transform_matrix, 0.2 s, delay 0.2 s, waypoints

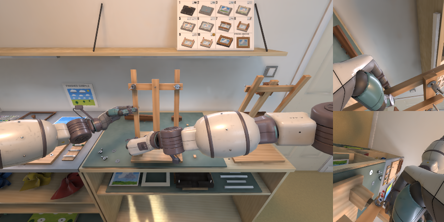R 709 142 995, 86 29 -42, -37 92 -14, 0, tips 30 55 100, 25 61 154, 8 54 93. L 792 159 1121, 6 -98 20, -96 0 27, 1, tips 21 -44 153, 24 -74 155, 9 -56 79. Base. Head 0 30. Camera 217 1 1443, 87 0 -50, 0 -100 0
right matrix: -0.344 -0.372 0.862 0.709 -0.274 0.918 0.287 0.142 -0.898 -0.137 -0.417 0.995; gripper: 0.000; thumb: 0.030 0.055 0.100; index: 0.025 0.061 0.154; middle: 0.008 0.054 0.093
left matrix: 0.261 -0.963 0.061 0.792 0.210 -0.004 -0.978 0.159 0.942 0.268 0.202 1.121; gripper: 0.001; thumb: 0.021 -0.044 0.153; index: 0.024 -0.074 0.155; middle: 0.009 -0.056 0.079
base: 0.000 0.000 0.000
head: 0.001 0.525

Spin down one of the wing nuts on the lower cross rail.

right matrix: -0.344 -0.372 0.862 0.708 -0.274 0.918 0.287 0.133 -0.898 -0.138 -0.418 0.990; thumb: 0.030 0.055 0.099; index: 0.026 0.057 0.153
left matrix: 0.252 -0.966 0.061 0.792 0.210 -0.007 -0.978 0.159 0.945 0.259 0.201 1.121; gripper: 0.000; thumb: 0.024 -0.067 0.145; index: 0.028 -0.051 0.147
head: -0.007 0.531
